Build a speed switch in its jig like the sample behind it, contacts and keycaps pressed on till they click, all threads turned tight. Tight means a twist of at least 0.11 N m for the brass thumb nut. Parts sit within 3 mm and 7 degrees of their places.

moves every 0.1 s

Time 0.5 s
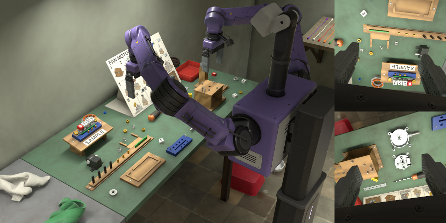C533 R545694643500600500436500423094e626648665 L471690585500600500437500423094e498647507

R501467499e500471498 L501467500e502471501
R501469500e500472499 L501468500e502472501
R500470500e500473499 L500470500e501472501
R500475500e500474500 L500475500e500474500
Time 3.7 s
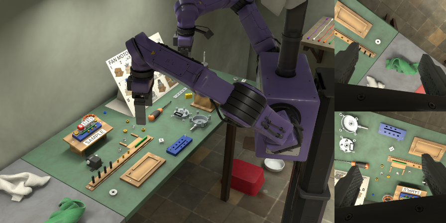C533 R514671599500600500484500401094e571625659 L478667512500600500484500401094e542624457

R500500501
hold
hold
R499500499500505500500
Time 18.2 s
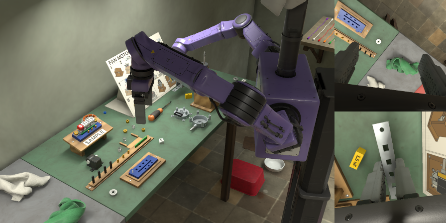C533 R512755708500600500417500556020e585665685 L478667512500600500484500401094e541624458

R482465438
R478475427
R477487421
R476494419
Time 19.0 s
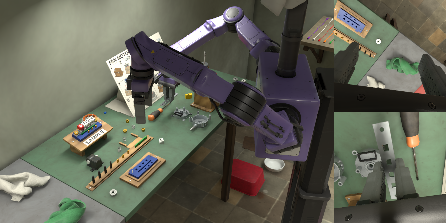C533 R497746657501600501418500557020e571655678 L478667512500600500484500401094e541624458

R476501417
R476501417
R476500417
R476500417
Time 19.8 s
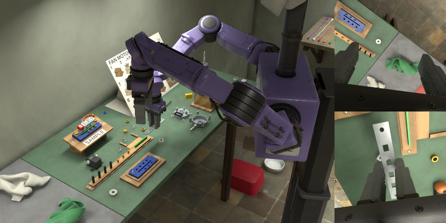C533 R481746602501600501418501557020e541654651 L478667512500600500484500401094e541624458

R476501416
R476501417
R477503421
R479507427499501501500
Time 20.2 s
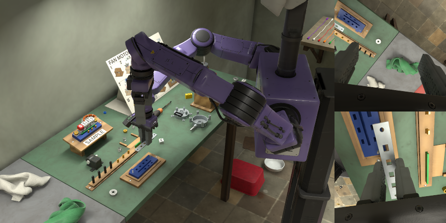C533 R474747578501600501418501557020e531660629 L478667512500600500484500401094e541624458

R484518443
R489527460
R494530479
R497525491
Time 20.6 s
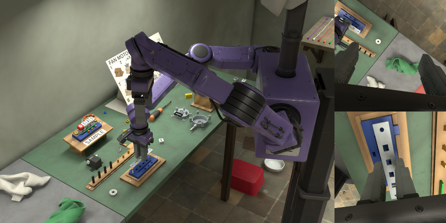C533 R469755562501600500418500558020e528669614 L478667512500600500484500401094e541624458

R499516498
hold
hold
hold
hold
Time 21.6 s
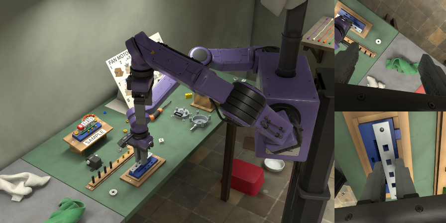C533 R469758561500600500418500557020e528672612 L478667512500600500484500401094e541624458

R500507500
hold
hold
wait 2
R500502501
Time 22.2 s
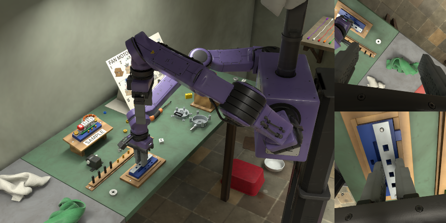C533 R469760561500600500418500557020e528673612 L478667512500600500484500401094e541624458

R500504501
R500506500
R501506500
hold
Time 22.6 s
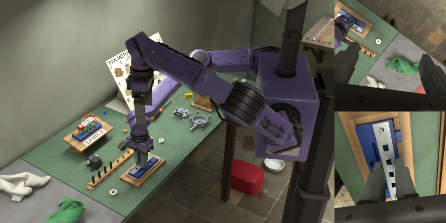C533 R469762561500600500418500557020e528674612 L478667512500600500484500401094e541624458

R500502500
hold
hold
hold
R500502500500500500510
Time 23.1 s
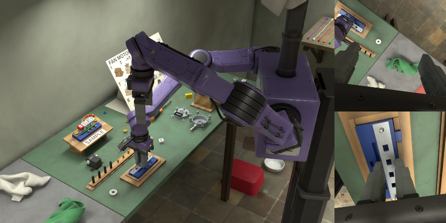C533 R469762561500600500418500557020e528675612 L479667512500600500484500401094e541624458

hold
R500501500
hold
hold
R500498501
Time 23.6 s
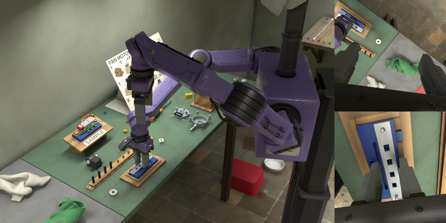C533 R469762561500600500418500557029e528675612 L478667512500600500484500401094e541624458

R500493501e500491499
R500485500e500486500
R500480500e501483502
R500480500e501487504
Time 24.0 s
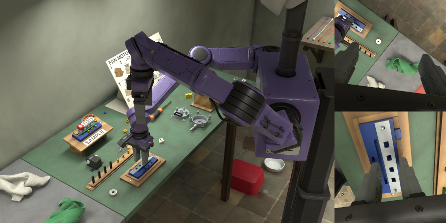C533 R469758561500600500418500557030e528671612 L478667512500600500484500401094e541624458

R500485500
R500491500
hold
hold
hold
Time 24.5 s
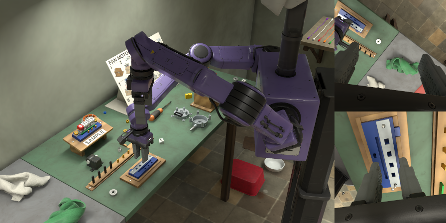C533 R469754561500600500418500557030e528669613 L478667512500600500484500401094e541624458

hold
Re499508504
Re499517510
Re499522513
Re500525512 Le500500501
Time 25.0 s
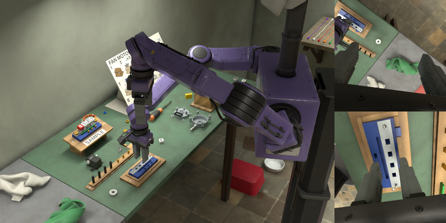C533 R469754561500600500418500557030e528673615 L478667512500600500484500401094e541624458

Re501526510
Re502527509
Re503522507
hold
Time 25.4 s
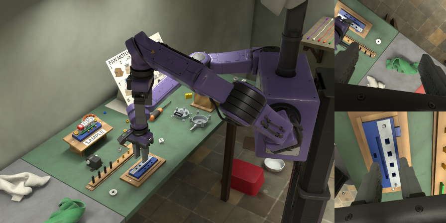C533 R469754561500600500418500557030e528681618 L478667512500600500484500401094e541624458

hold
hold
hold
R501493501
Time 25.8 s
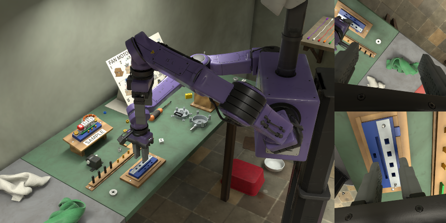C533 R469754561500600500418500557030e529683619 L478667512500600500484500401094e541624458

R501486505
R505476518
R509471534
R516469553
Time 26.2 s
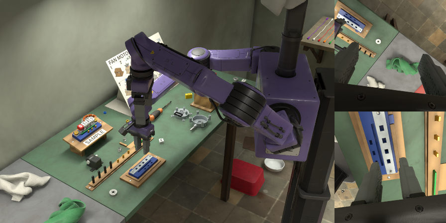C533 R471747568500600500418500557030e529679625 L478667512500600500484500401094e541624458

R522472568
R528478577
R531483580e536489574
R534487580
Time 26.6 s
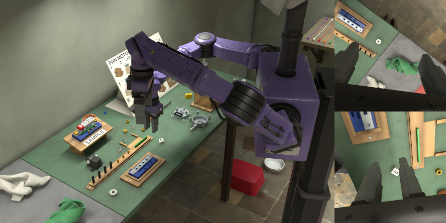C533 R480739593499600499418500557030e537672649 L478667512500600500484500401094e541624458

R537490580501500499508
R540492579
R542494578
R545496576
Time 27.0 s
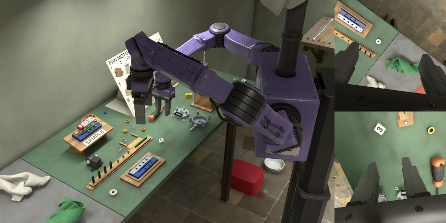C533 R491737617499600500418499557038e555670671 L478667512500600500484500401094e541624458

R547497574500500499500
R550498572
R552498571
R556500569
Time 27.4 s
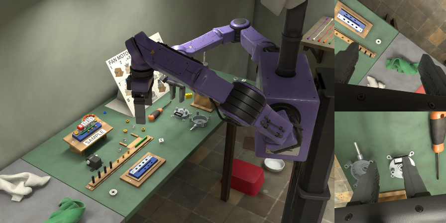C533 R507735641499600500418500557038e579670684 L478667512500600500484500401094e541624458

R558501567
R560501565
R562500563
R565500560e581517489
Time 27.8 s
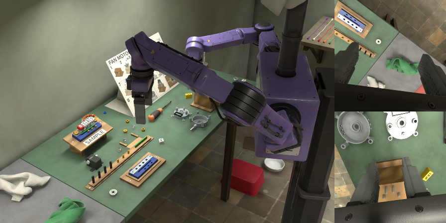C533 R529735666499600500418500557038e608676687 L478667512500600500484500401094e541624458

R567501558e579516480
R569501556e575511474
R570500554e569507469
R573502551
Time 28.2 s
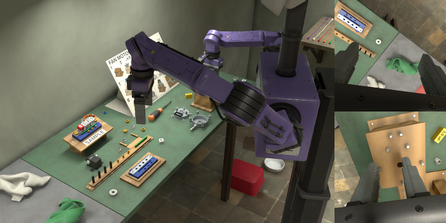C533 R552735684499600500418500557038e634680679 L478667512500600500484500401094e541624458

R574503550
R575509547
R574517544
R570531538
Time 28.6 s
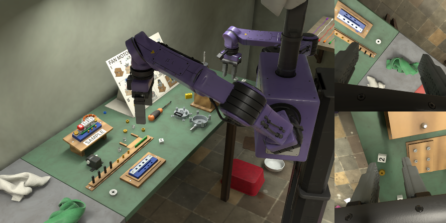C533 R577739700500600500418500557038e652680666 L478667512500600500484500401094e541624458

R562544531
R546553522
R529555514
R514545507
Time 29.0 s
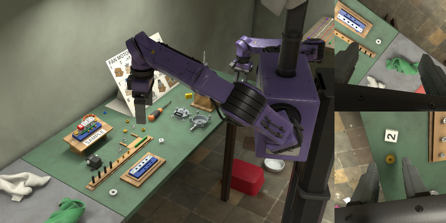C533 R592756707500600500418500557038e658683659 L479667512500600500484500401094e541624458

R505532502
R501517501
hold
hold
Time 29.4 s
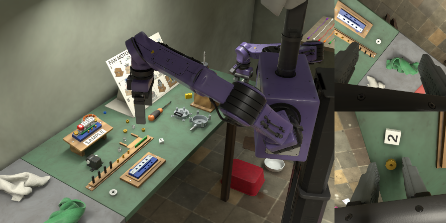C533 R592762708500600500418500557038e657686659 L478667512500600500484500401094e541624458

hold
hold
R501505502
R501510503
R501515503
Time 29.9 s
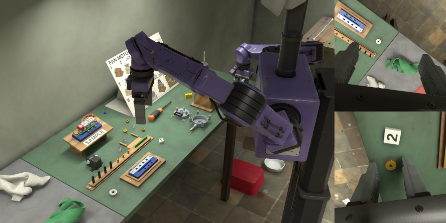C533 R593764708500600500418500557038e657686659 L478667512500600500484500401094e541624458

R500516502
R501511501
R501506500
hold
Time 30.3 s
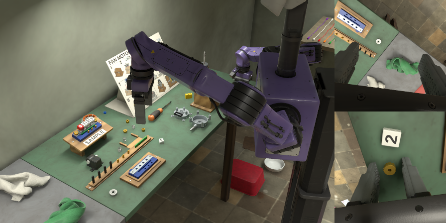C533 R593768709500600500418500557038e656688660 L478667512500600500484500401094e541624458

hold
hold
R500500500500500500463
hold
hold
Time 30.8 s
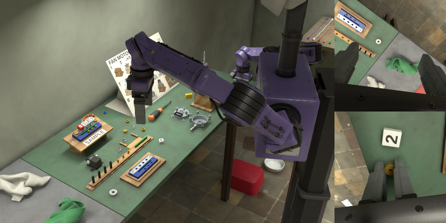C533 R593768709500600500418500557017e656688660 L478667512500600500484500401094e541624458

hold
R500499500
R500493500
R499485500
R498470499
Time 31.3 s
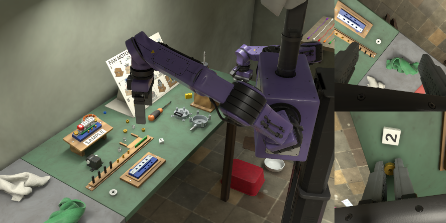C533 R593765709500600500418500557017e656687660 L478667512500600500484500401094e541624458

R496456496500499500500
R487442490500497500500
R476436481500493500500
R461442469500489500500
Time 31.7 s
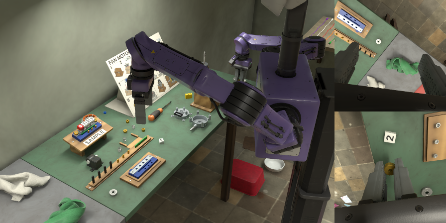C533 R588746705500600501415500553017e658681659 L479667512500600500484500401094e541624458

R450454459499486500500
R441470451499484500500
R437482447499483500500
R436491444500482500500
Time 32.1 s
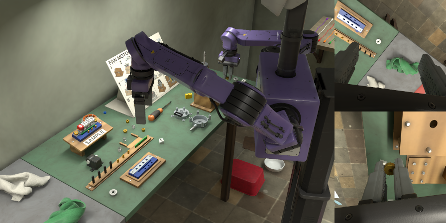C533 R568736689500600500407500537017e651677667 L478667512500600500484500401094e541624458

R437496443500482500500
R438499441500482501500
R439500440499482501500
R440500439499482501500
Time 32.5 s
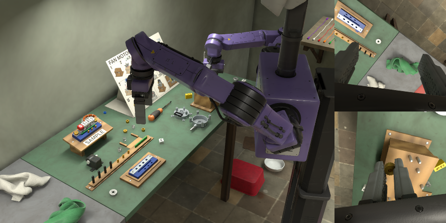C533 R548735669500600500401500517017e634677679 L478667512500600500484500401094e542624458

R440499438499482501500
R442500437500482500500
R443500436500482501500
R444500434500482501500
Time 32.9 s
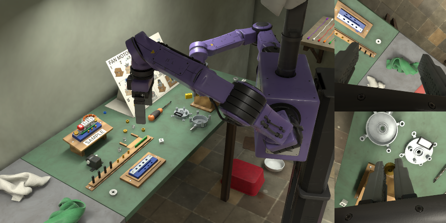C533 R528735648501600501400501496017e606675687 L478667512500600500484500401094e542624458

R445500433499482501500
R446499432499482501500
R447500432499482501500
R449500431500482501500
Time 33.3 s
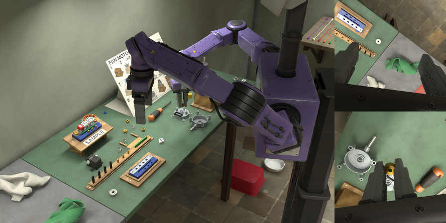C533 R512735628501600500403501477017e575671682 L478667512500600500484500401094e542624458

R450500430500482501500e424497458
R451500429499482501500e431500453
R452501428499482501500e437502447
R454505427499482501500e442504440
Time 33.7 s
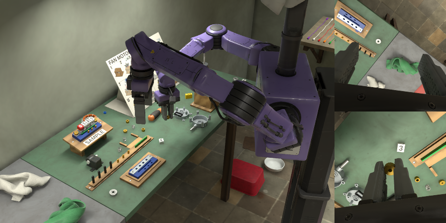C533 R494735602501600500411501455017e551670667 L478667512500600500484500401094e541624458

R456510428500482501500
R459521431500483501500
R463531437499485501500
R473542452499489501500
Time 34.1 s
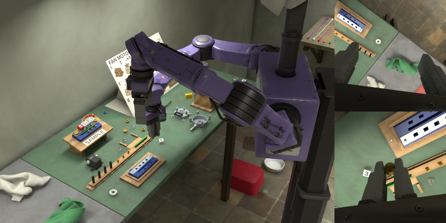C533 R481743579501600500421501439017e535673645 L478667512500600500484500401094e541624458

R482546469499493501500
R491540485
R496530495500498501500
R498517500
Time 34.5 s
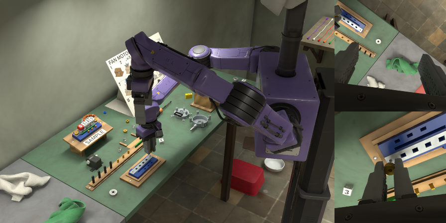C533 R478755573501600500424501435017e531681635 L478667512500600500484500401094e541624458

hold
R499502500500500501500
hold
hold
R499500501
